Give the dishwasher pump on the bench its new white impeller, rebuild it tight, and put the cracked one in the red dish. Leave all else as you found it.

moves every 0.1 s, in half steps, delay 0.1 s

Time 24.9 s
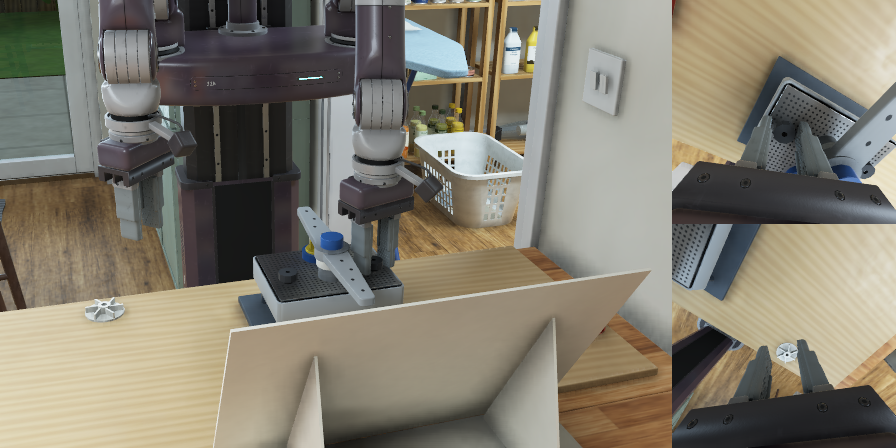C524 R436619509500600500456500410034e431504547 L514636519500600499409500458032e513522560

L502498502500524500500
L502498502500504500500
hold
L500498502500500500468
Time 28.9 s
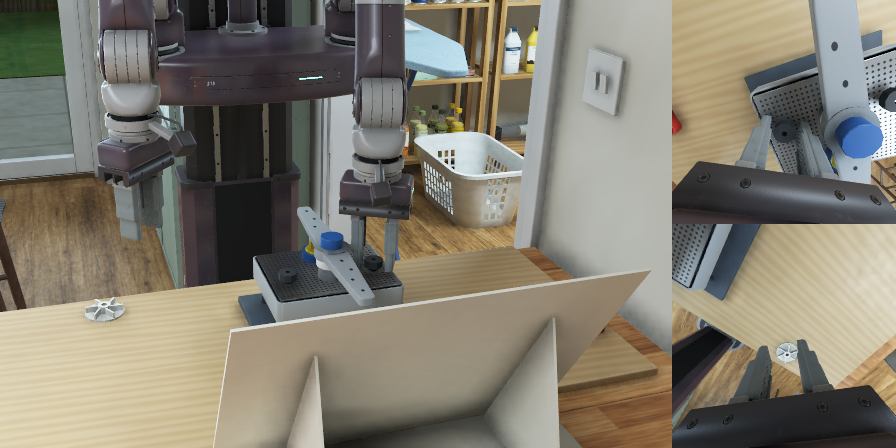C524 R436619509500600500456500410034e431504547 L514636519500600500401500517033e513522561

L501500504500544500500
L499498504500580500500
L500498502500596500500
L500498502500602500500
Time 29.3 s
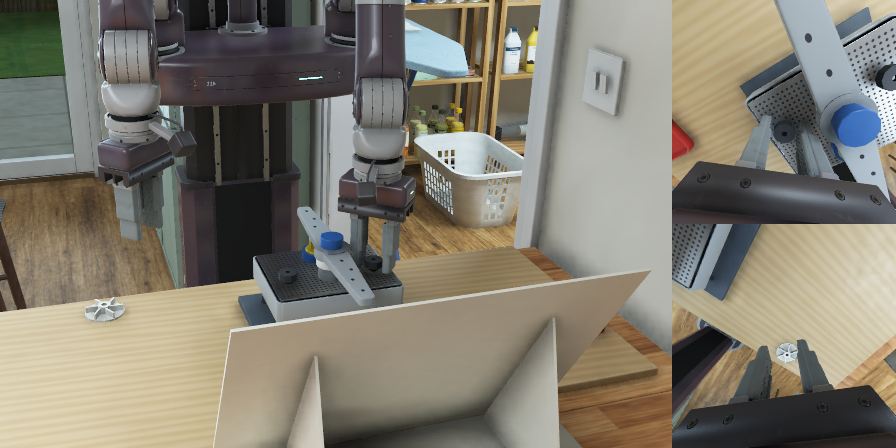C524 R436619509500600500456500410034e431504547 L514636519500600500421500561033e513522561

L501500504500602500500
L501498504500602500500
L502498502500602500500
L500498502500602500500
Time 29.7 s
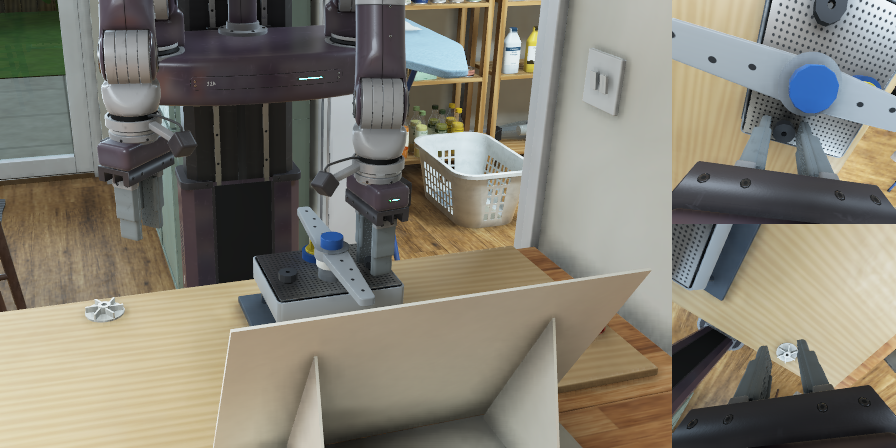C524 R436619509500600500456500410034e431504547 L514636519500600501476499597033e514522561

L500498502500600500500
L502498502500602500500
L502498502498602498500
L500498502498600498500
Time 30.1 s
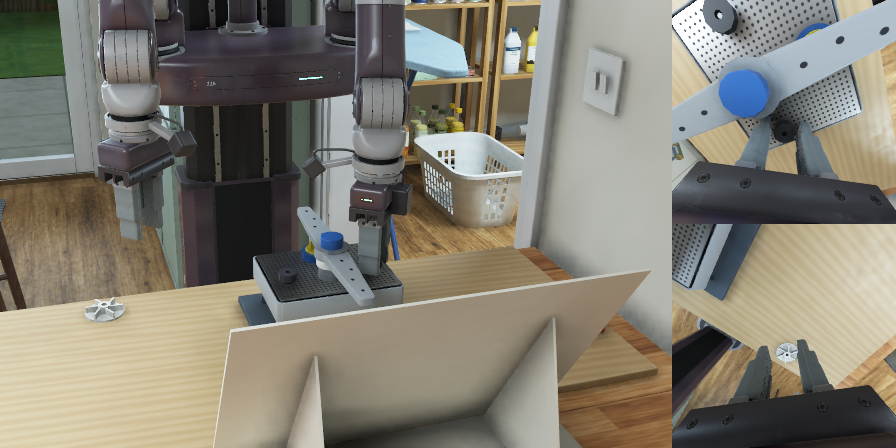C524 R436619509500600500456500410034e431504547 L515636519500600501549499587033e513523561

L500498502500602500500
L502498502500594500500
L502498502500560500500
hold
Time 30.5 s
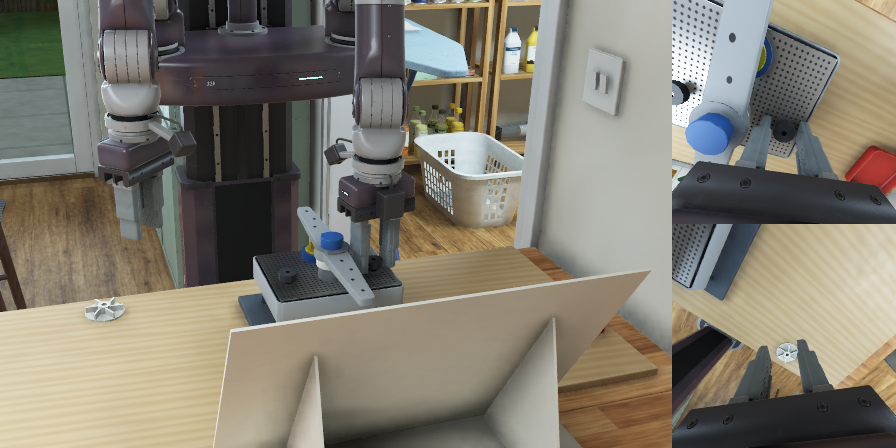C524 R436619509500600500456500410034e431504547 L514636519500600500593500536033e513522561

hold
L500498502500500500467
hold
hold
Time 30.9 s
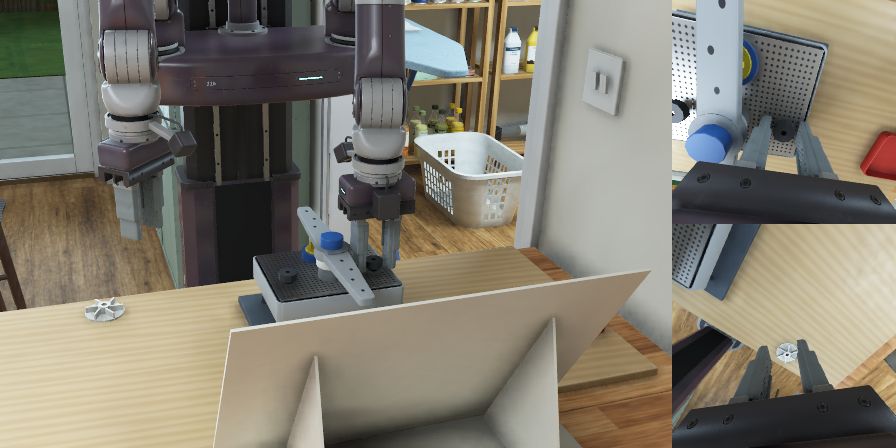C524 R436619509500600500456500410034e431504547 L514636519500600500595500532024e513523561

hold
L501498504500492500500
L501498504500458500500
L501498504500424500500
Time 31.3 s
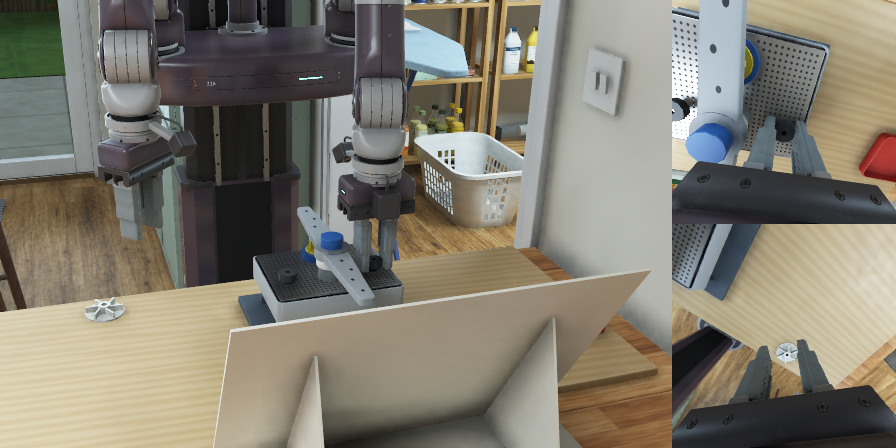C524 R436619509500600500456500410034e431504547 L514636519500600500590500544024e513522561

L499498504500406500500
L500498502500402500500
L500498502500402502500
L500498502500402502500
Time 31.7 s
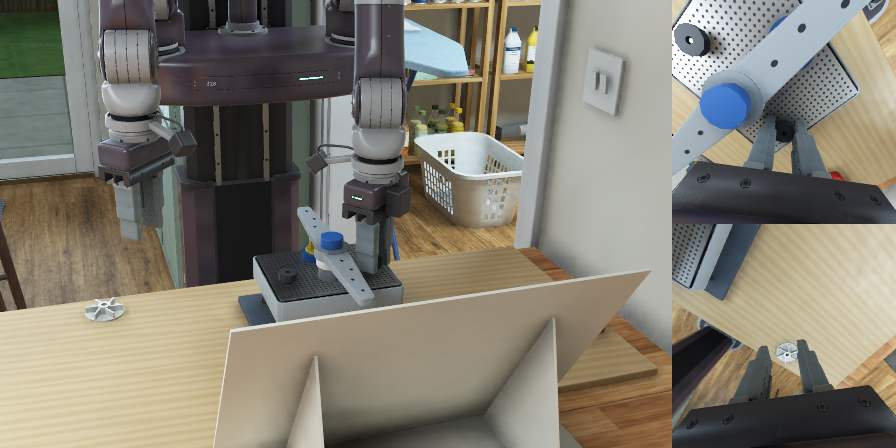C524 R436619509500600500456500410034e431504547 L514636519500600501540499592024e513523561

L500498502500402502500
L500496502498402500500
L500496502498402500500
L500494502498402502500
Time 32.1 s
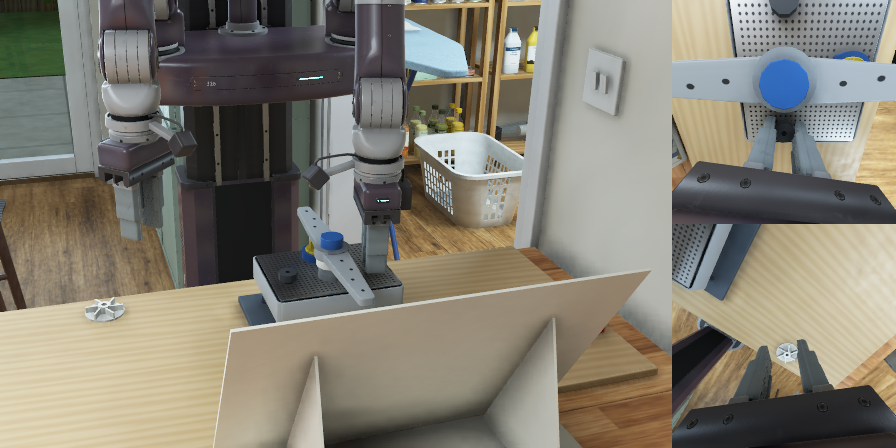C524 R436619509500600500456500410034e431504547 L514636519500600501468499595023e513522561

L500494502498402502500
L500492502500402502500
L500492502500402500500
L502496502500408500500
